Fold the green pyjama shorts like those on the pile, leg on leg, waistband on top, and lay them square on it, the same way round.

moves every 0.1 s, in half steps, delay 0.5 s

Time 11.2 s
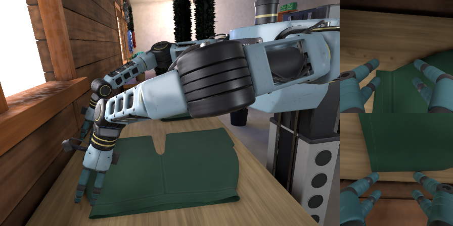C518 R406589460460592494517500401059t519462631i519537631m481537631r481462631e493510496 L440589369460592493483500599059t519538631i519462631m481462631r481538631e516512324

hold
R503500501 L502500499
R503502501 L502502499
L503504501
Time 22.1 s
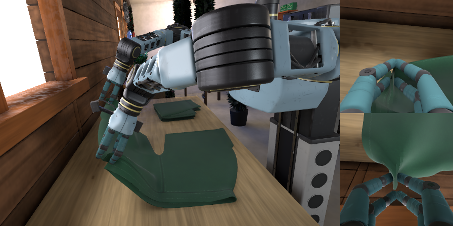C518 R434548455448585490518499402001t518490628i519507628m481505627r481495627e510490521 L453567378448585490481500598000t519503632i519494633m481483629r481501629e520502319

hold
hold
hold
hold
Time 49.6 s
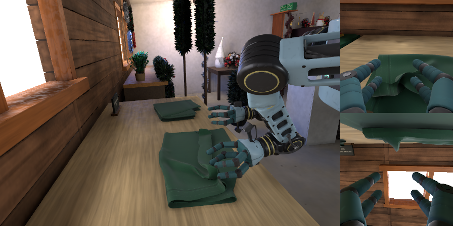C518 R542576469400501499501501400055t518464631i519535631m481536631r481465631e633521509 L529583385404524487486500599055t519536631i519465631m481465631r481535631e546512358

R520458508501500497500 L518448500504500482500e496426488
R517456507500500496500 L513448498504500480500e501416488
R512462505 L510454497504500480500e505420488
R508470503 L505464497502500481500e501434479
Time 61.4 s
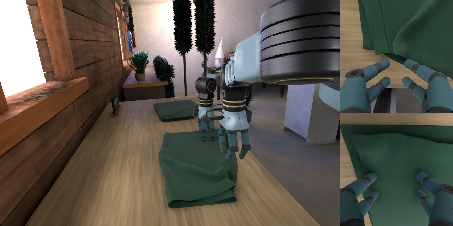C518 R534597466500600500501500400070t518457631i519543631m481543631r481457631e598518501 L540578389501600500489500599025t519522631i519480630m481481630r481519630e539501316

L478532478499494503500t500498500i500499501m500499501r500501501
L485526483501494502500i500498501m500497501r500503501
L489520487501494502500
hold
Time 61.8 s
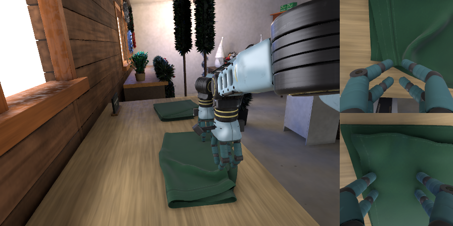C518 R534597466500600501501501400070t519457631i519543630m481543631r481457632e598518501 L534583382501600500486500599014t519517631i519486630m481487630r481513630e540503310

Rm500502500 L496506497500496500500
Rt500500501r500500501
hold
Rr500501501
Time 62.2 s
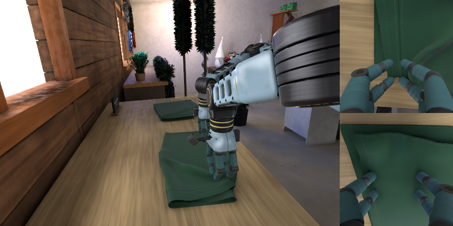C518 R534597466500600500501500400070t519457631i519543631m481543631r481457631e598518501 L530588379500600500483500599012t519515631i519487631m481487631r481513631e541506308

Rt499500500 L502498499
R502504499
Ri500498500m500499500r500501500
Rt500503500i500492500m500493500r500507500 L503498501
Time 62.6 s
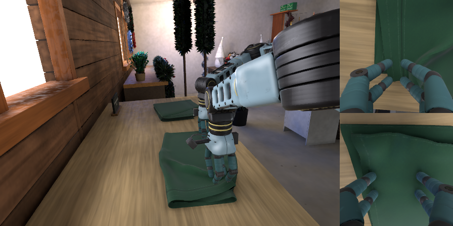C518 R534597466500600500501500400070t519457632i519543631m481543631r481457631e598518501 L529589378500600500481500598013t519515631i519485631m481485631r481515631e541507307

Rt500505500i500490500m500490500r500510500
Rr500509500
Ri500494500
Rt500504500i500495500
Ri500497500m500497500r500502500
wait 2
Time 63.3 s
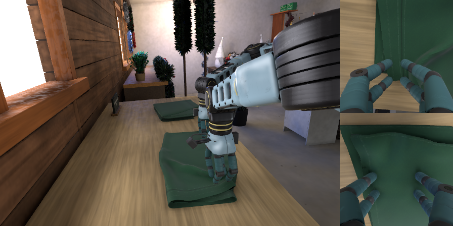C518 R534597466500600501501501400065t518458631i519540631m481539631r481460631e598518501 L529589378500600500481500598013t519515631i519485631m481485631r481515631e541506307

Rt500501500m500498500r500501500 L500504500
Ri500498500 L500508500
L501518502e498502505
Rr500500499 L501524502500502500500
Rm500499500 L501528502
R503502501 L500530500
L500526500
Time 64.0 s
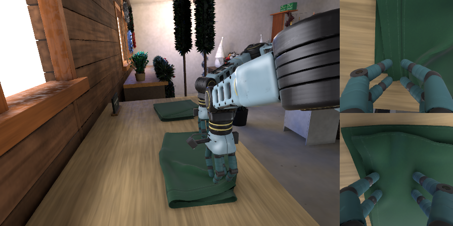C518 R534597466500600500501500400058t518462631i519537631m481536631r481464631e598518501 L529589378500600500481500598013t519515631i519485631m481485631r481515631e541507307

R503504501 L500520500501500502500
hold
Rr500500501
hold
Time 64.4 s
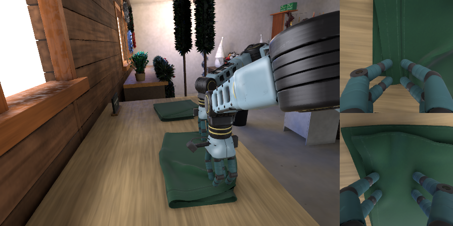C518 R534597466500600500501500400058t518462631i519537631m481536631r481464631e598518501 L529592378501600500481500598013t519515631i519485631m481485631r481515631e540507309

hold
hold
hold
L503502501
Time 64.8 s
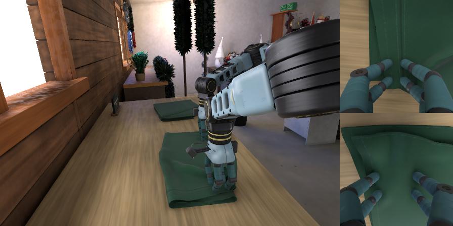C518 R534597466500600500501500400058t518462631i519537631m481536631r481464630e598518501 L529596379500600500482500598013t519515631i519485631m481485631r481515631e540509309

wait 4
L500500500
hold
Li500499500
hold
L502502499
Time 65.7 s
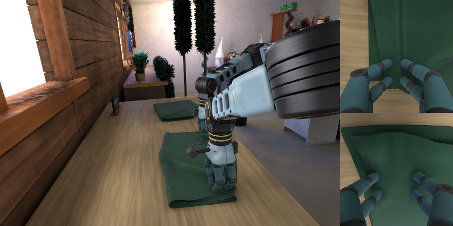C518 R534597466500600500501500400058t518462631i519537631m481536631r481464631e598518501 L529596379500600500482500598013t519515631i519485631m481485631r481515631e540509310

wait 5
L501500497i500499501
L500500496500502500500
L499500494500504500500
L499502489500506500500
L498502487
L498500483500504500500
L497500481500504500500m500499500
L498500479500506500500
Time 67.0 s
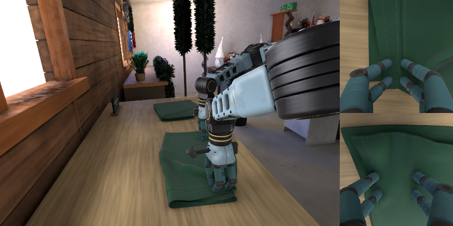C518 R534597466500600500501500400058t518462631i519537631m481536631r481464631e598518501 L529596378500600500482500598014t519515631i519485631m481485631r481515631e540509309

L496502479
L496502479500506500500i500499500
L496500479
L496500479500504500500
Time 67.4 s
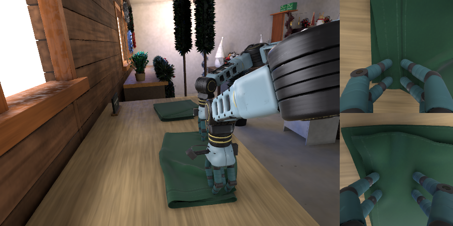C518 R534597466500600500501500400058t518462631i519537631m481536631r481464631e598518501 L529596377500600500484500599013t519515631i519485631m481485631r481515631e541509308

L497500481500504500500r500499500
L498502483500504500500
L498502487498506501500
L500500491
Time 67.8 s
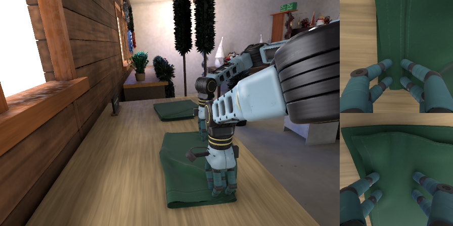C518 R534597466500600500501500400058t518462631i519537631m481536631r481464631e598518501 L528596374500600500487500599013t519515631i519485631m481485631r481516631e541509305

hold
Lt500499499i500501500r500498499
Li500501500
Lt500498499
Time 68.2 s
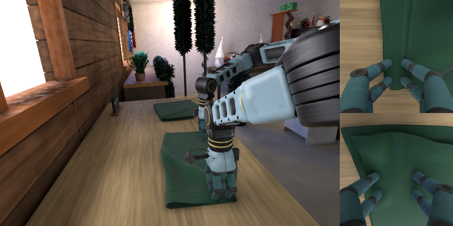C518 R534597466500600500501500400058t518462631i519537631m481536631r481464631e598518501 L527596371500600501489499599014t519516631i519485631m481485631r481516631e542509303

hold
hold
R503502501i500499500 Lt500499500
Rm500499500r500499500
R503502501499500498500i500501500m500501500
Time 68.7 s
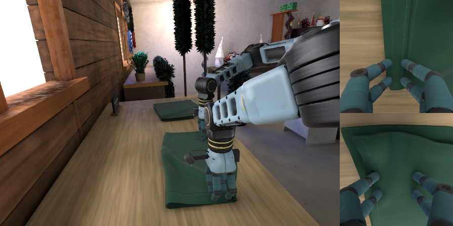C518 R534597466500600500501500400058t518462631i519537631m481536631r481464631e598518501 L527596370500600500491500600013t519515631i519485631m481485631r481515631e543509302

hold
Rt500498500i500503500m500503500r500496500 Lt500500501r500498500
R503502501500500500500
R505502502t501496500i500505500m500505500r500493500
R507502505t501496499m500505500r500493499
R511500508t501494499i500506500m500507500r500492499 Lr500499500
R512500510i500506500m500506500r500493500
R513502509t500496500m500505500r500495500 Lt500501500
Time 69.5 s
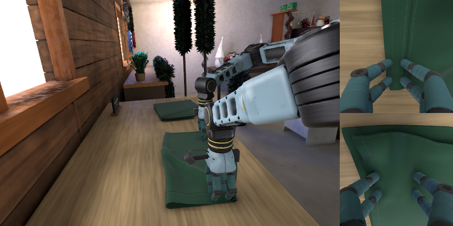C518 R534597466500600500501500400059t518462631i519538631m481537631r481464631e598518501 L527596370500600500491500600012t519514631i519485631m481485631r481515631e543509302

R513502509
R511502508t499501500i500501500m500501500r500499500
R508500507t499507500i500492500m500492500r500508500
Rt500512500i500484500m500483500r500516500
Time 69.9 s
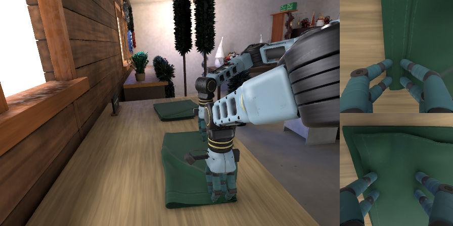C518 R534597467500600500501500400068t519458631i519542631m481542631r481457631e599518502 L527596370500600500491500600012t519514631i519485631m481485631r481515631e543509302

Rt500515499i500478498m500478498r500522498
Ri500484499m500484499r500516499 Li500499500
Rt500508500i500489499m500490499r500510499 Lt500501499
Rt500506501m500495500r500505500 Lr500499499
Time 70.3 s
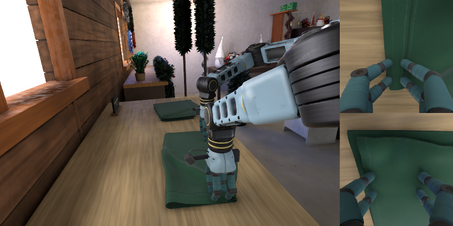C518 R536597468500600500501500400076t519455631i519547631m481546631r481454631e600518503 L527596370500600500491500600013t519515631i519485631m481485631r481515631e543509302

hold
Rt500503500r500502500
Rt500502500 Li500502499m500502499r500498499
R502498499i500500501m500500501r500500501 Lt500497500i500507498m500507498r500493498
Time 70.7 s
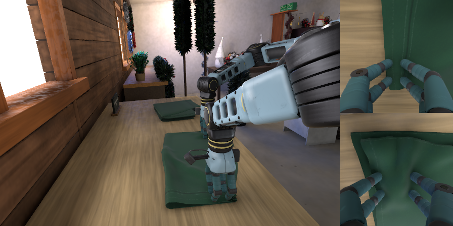C518 R537597469500600500501500400044t519469630i519529630m481529630r481471630e601518503 L527596370500600500491500600013t519515631i519485631m481485631r481515631e543509302

R503490501 L502490499t500495498i500511496m500511496r500489496
R503478501 L503478501m500509497r500490497
R503458496 L502458499502502499500t500498500i500504499m500504499r500495499
R503440487 L500440496i500500501m500500501r500500501
R500430469t500496500i500503500m500504500r500496500 L497430486t500502501i500496502m500497501r500503501
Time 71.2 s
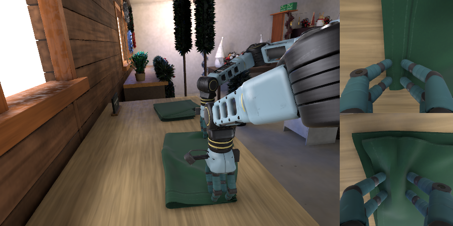C518 R537597469500600500501500400035t519474631i519525630m481525630r481475630e601518503 L527596370500600500491500600014t519515630i519485631m481485631r481515631e543509302

R499426449 L495428476t500506501i500491502m500492502r500508502
R498428425t500487500i500513500m500513500r500487500 L490432462500502500500t500510501i500485502m500487502r500514502
R499432404t500495500i500505500m500506500r500495500e455476478 L486436453t500507501i500489501m500490501r500510501
R497440392t500493500i500507500m500507500r500493500 L484442445t500509501i500488501m500489501r500511501
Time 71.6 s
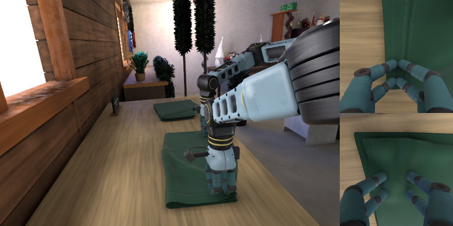C518 R537594469500600500501500400034t519475631i519526631m481525631r481475631e602517503 L527594370500600500492500600000t519511629i519494628m481493628r481507628e543508301

R499446386t500498500i500503500m500503500r500497500 L482448442499502498500t500505500i500493500e528480457
R499454391 L483456444t500507500i500492500m500492500r500508500e529480459
R499460400i500501500r500499500 L486462449500504500500r500506500
R500472420 L488472459t500506500i500494500m500493500r500507500
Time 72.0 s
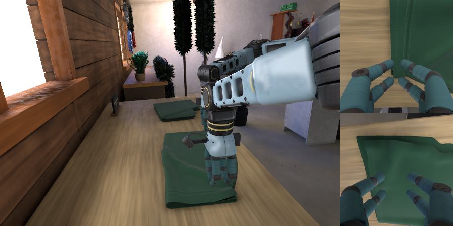C518 R537583463500600500501500400044t519470631i519530631m481530631r481470631e600514503 L526583367500600501492499600013t519517630i519487630m481486630r481514630e545503296

R499480440 L492480470
R501488466 L496490482i500497500
hold
hold
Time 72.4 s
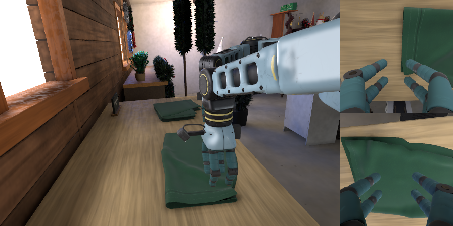C518 R536574446500600501501501400055t519464631i519536631m481536631r481464631e591510498 L523574358500600501494499600033t519525631i519475631m481476631r481524631e550500289

hold
hold
hold
hold
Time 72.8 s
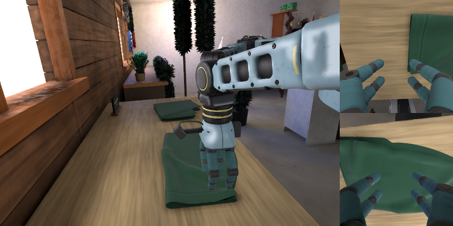C518 R535570435500600501501501400056t519464631i519536631m481536631r481464631e585510492 L521570353500600501495499600044t519530631i519470631m481470631r481530631e553499284

R501500502
hold
hold
R503500501
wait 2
B503498501
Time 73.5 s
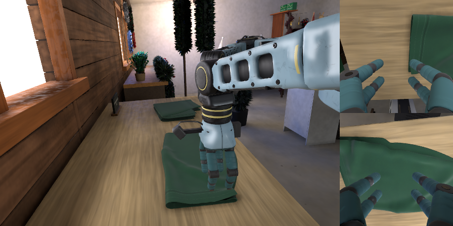C518 R535570434500600500501500400056t519464631i519536631m481536631r481464631e585510492 L521570352500600501495499600045t519531631i519469631m481469631r481531631e554499284

B512492505
B525484510
L496500506 B537476515
B545472518
B548470519
B546471518
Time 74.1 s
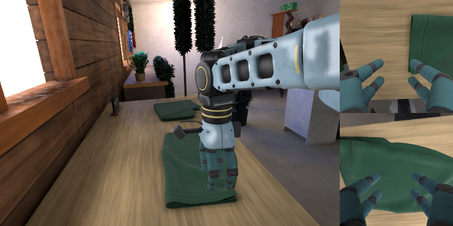C518 R535570434500600500502500400056t519464631i519536631m481536631r481464631e584510493 L521570352500600501495499600045t519531631i519469631m481469631r481531631e553499284

L506498495500500500500 B539475515
B528482511
R507496496501500502500 B515491506
hold
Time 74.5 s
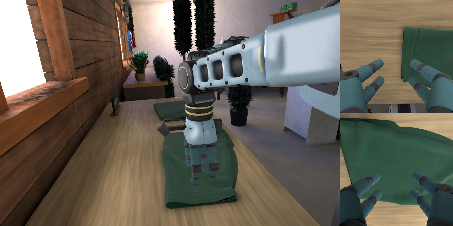C518 R522570442500600500505500400056t519464631i519536631m481536631r481464631e569510502 L511570359500600501491499600045t519531631i519469631m481469631r481531631e545499293

hold
hold
L499500503
hold
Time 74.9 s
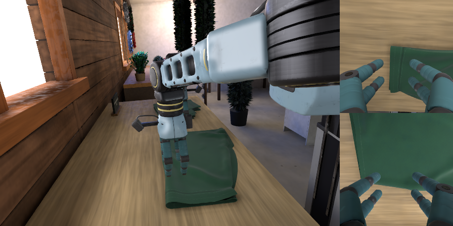C518 R504571451501600500510500400056t519464631i519536631m481536631r481464631e549510512 L497570368500600500487500599045t519531631i519469631m481469631r481531631e536499302

hold
hold
hold
hold
